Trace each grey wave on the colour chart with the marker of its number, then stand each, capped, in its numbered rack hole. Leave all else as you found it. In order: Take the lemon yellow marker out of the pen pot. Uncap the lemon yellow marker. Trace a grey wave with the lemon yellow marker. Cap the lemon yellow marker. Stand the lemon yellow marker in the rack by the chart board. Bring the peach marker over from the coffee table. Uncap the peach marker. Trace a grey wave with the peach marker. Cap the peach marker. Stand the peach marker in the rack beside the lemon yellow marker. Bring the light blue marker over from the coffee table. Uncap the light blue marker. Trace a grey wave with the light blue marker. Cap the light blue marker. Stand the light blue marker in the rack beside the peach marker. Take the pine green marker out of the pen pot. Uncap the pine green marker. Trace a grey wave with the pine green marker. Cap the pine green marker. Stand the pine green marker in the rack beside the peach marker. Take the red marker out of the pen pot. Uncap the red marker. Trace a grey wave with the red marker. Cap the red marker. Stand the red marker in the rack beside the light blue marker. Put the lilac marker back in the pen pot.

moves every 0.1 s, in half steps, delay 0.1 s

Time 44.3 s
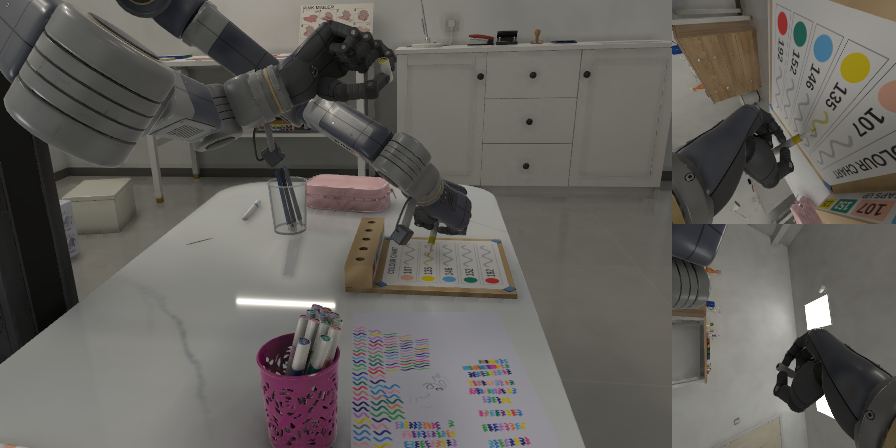C519 R512512433590504456536438569001t518534607i519555608m506545562r490543556l478542551e449508361 L538588501487558580404473505001t517466607i519444608m506455563r490457556l478458551e474528521

hold
L497500503
hold
hold
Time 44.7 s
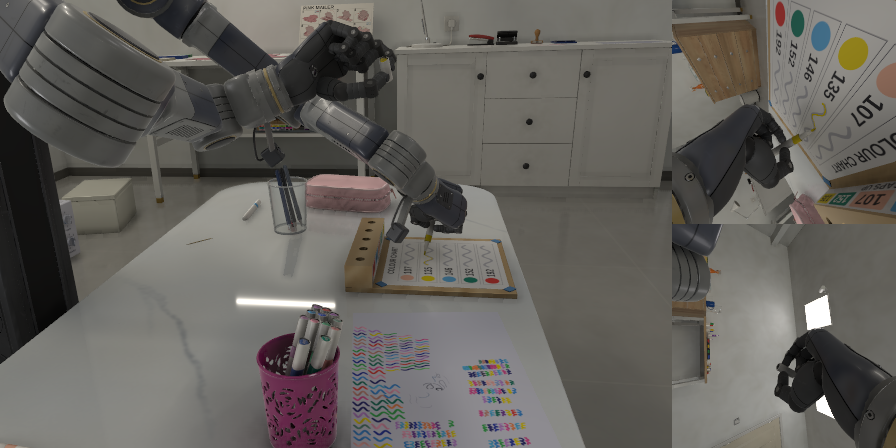C519 R512512433590504456536438569001t516534607i519555608m506545562r490543556l478542551e449508361 L537588503487558580404473505001t516466607i519444608m506455563r490457556l478458551e473529523

hold
hold
hold
L499498504
L500498508
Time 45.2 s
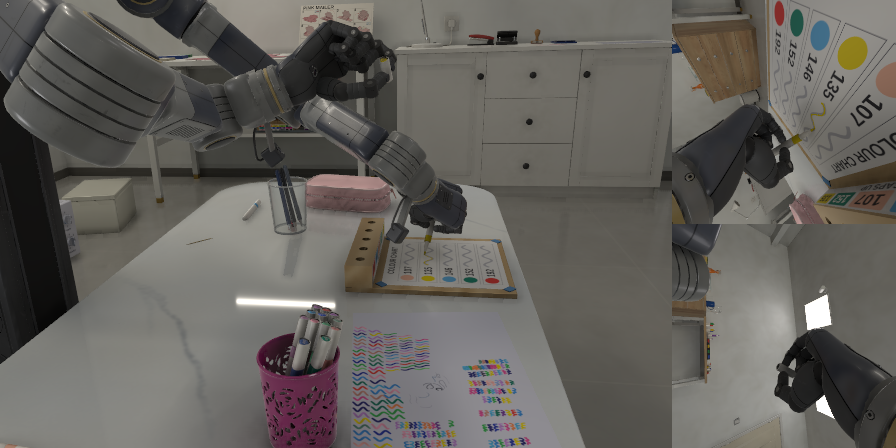C519 R512512433590504456536438569001t516534607i519555608m506545562r490543556l478542551e449508361 L536588503487558580404473504001t516466607i519444608m506455563r490457556l478458551e473529523

L501500510
L503498510
L506498509
L511498510
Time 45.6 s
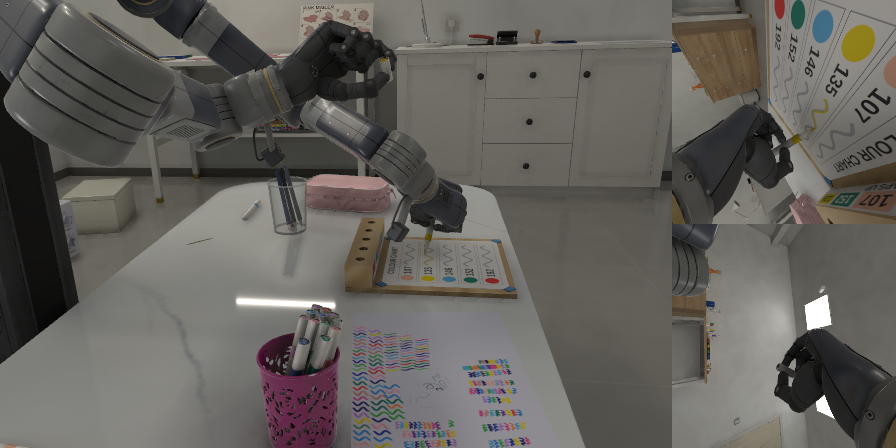C519 R512512433590504456536438569001t516534607i519555608m506545562r490543556l478542551e449508361 L537588505487558580404473504001t516466607i519444608m506455563r490457556l478458551e472529525

L511498510
L511498510
Rt501506497 L508500508
L506500509499500498500
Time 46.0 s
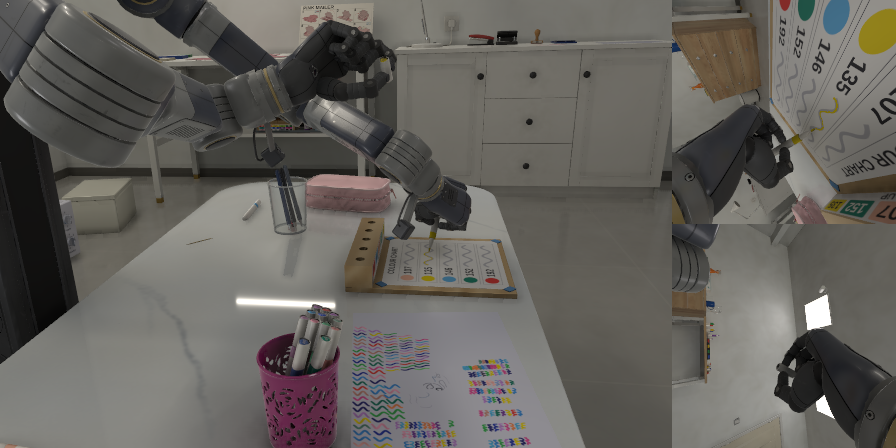C519 R512512433590504456536438569001t516534607i519555608m506545562r490543556l478542551e449508361 L540588507487558580404473504001t516466607i519444608m506455563r490457556l478458551e473528525

L504498509t502494497
L503498510
hold
L499498502
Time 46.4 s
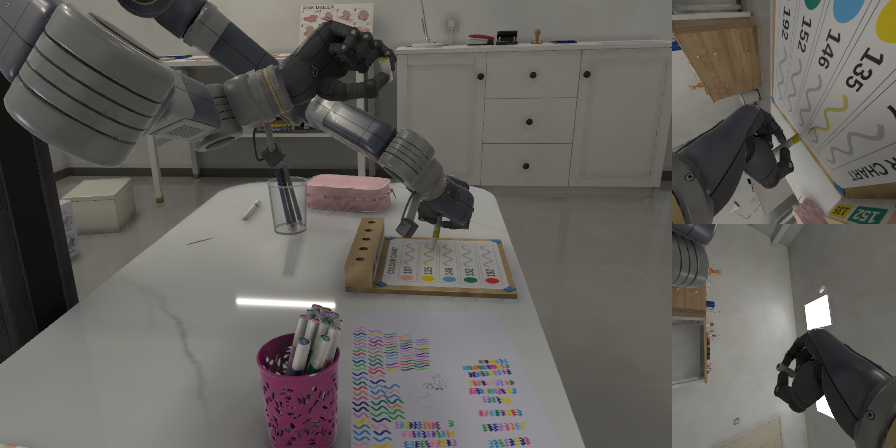C519 R512512433590504456536438569001t517534607i519555608m506545562r490543556l478542551e449508361 L541588509487559580404473504001t517466607i519444608m506455563r490457556l478458551e473528526

hold
hold
hold
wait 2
L495500505e503496505
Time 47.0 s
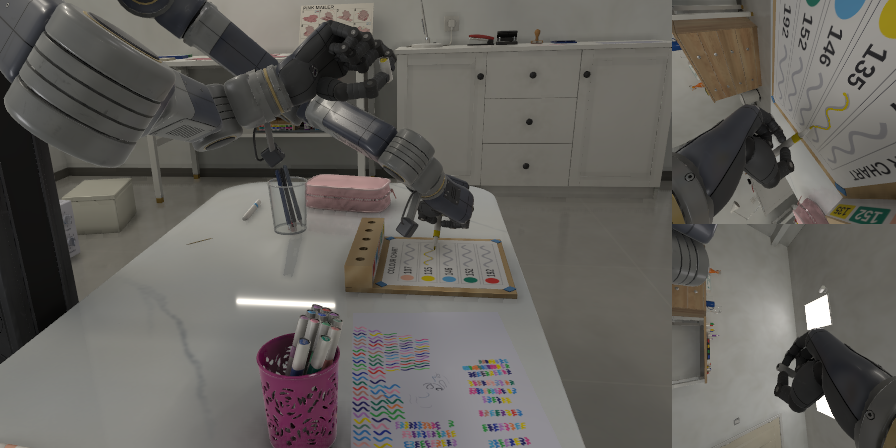C519 R512512433590504456536438569001t517534607i519555608m506545562r490543556l478542551e449508361 L541588509488559580404473504002t517466607i519444608m506455563r490457556l478458551e473528526

L490500511
L489498513
L488498511
L491498513
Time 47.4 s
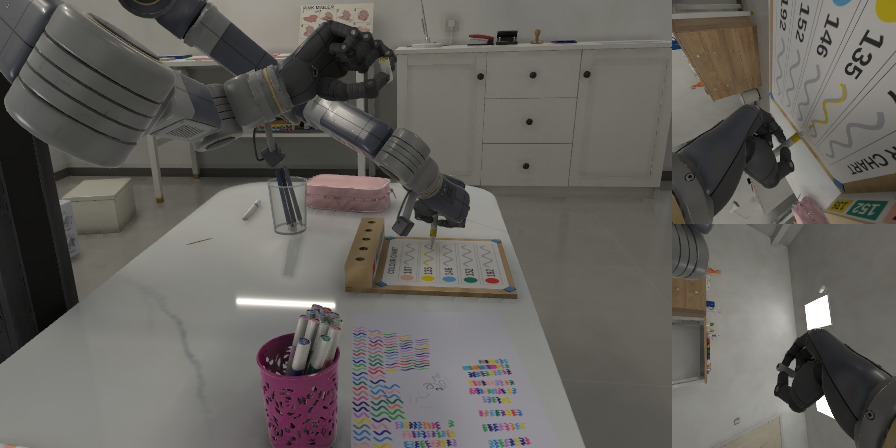C519 R512512433590504456536438569001t517534607i519555608m506545562r490543556l478542551e449508360 L539588511488559580404474504002t517466607i519444608m506455563r490457556l478458551e472528529

L491498513
L493500512
L497500511
L503498510
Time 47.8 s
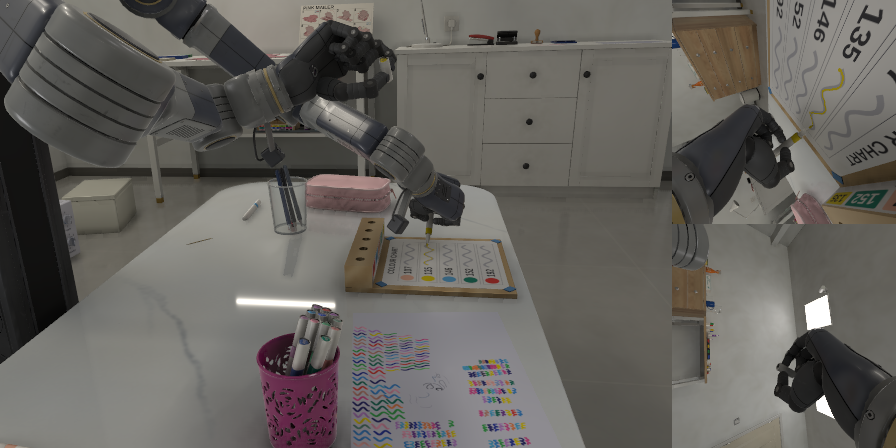C519 R512512433590504456536438569001t517534607i519555608m506545562r490543556l478542551e449508360 L538588513488559580404473505002t518466607i519444608m506455563r490457556l478458551e471529531

L504498509
L509498510
Rt502506497 L508498508
L504492499
